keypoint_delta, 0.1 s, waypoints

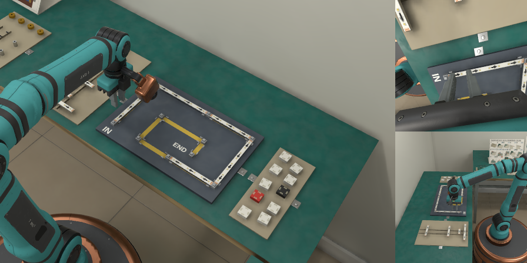R -174 1113 1011, 1 100 -1, 58 0 82, 23. Camera 1179, 5 78 63, 100 -7 0

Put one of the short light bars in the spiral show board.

R399512597498500500496500501
